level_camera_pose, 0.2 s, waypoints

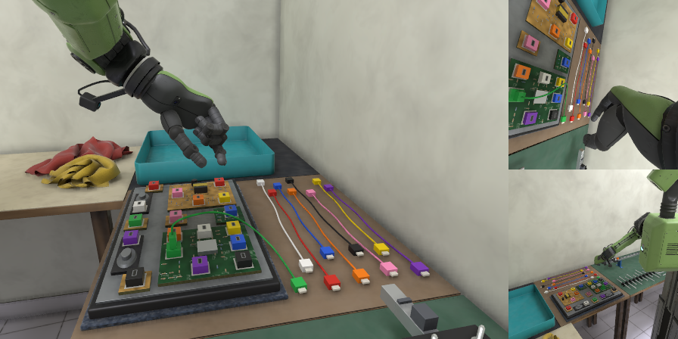R -68 147 490, 49 69 -53, 58 20 79, 16, tips 15 25 124, 15 68 125, 7 44 74, -10 40 66. Base. Camera 359, 0 32 95, 100 1 0
R483537372549569447558520579016t500500500i500500500m500500500r500500500 B500500500

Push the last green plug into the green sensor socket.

R489536372538570439578512561016r500500499
